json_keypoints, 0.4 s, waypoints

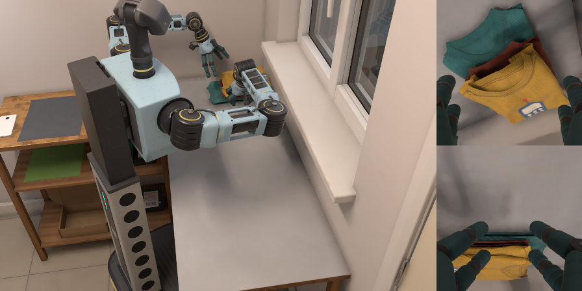R 482 125 103, 18 43 -89, -92 39 0, 44, tips 18 -30 131, 19 30 131, -19 30 131, -19 -30 131. L 516 358 135, 33 -26 -91, 82 56 14, 112, tips 19 66 131, 19 -66 131, -19 -66 131, -19 66 131. Base. Camera -334 -1124 1119, 37 67 -65, 86 -51 -3
{"right": {"points": [460.0, 73.7, 208.9, 511.1, 112.4, 102.6, 452.4, 137.1, 102.4], "thumb": [18.4, -30.0, 131.2], "index": [18.6, 29.8, 131.3], "middle": [-18.6, 30.2, 131.2], "ring": [-18.6, -30.0, 131.3]}, "left": {"points": [476.2, 389.1, 244.2, 569.7, 394.4, 144.3, 461.6, 321.3, 126.2], "thumb": [18.8, 65.8, 131.2], "index": [18.6, -66.0, 131.4], "middle": [-18.6, -66.0, 131.2], "ring": [-18.6, 66.2, 131.0]}, "base": [0.0, 0.0, 0.000]}

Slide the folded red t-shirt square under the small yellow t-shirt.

{"right": {"points": [491.3, 107.3, 169.1, 543.1, 148.4, 64.0, 484.5, 173.0, 63.9], "thumb": [18.4, -29.6, 131.3], "index": [18.6, 29.8, 131.4], "middle": [-18.6, 29.6, 131.5], "ring": [-18.6, -30.4, 131.7]}, "left": {"points": [547.0, 387.3, 242.0, 602.3, 407.3, 118.4, 526.9, 301.1, 137.6], "thumb": [18.8, 66.0, 130.9], "index": [18.6, -65.9, 131.5], "middle": [-18.6, -65.5, 131.3], "ring": [-18.6, 65.6, 131.0]}}
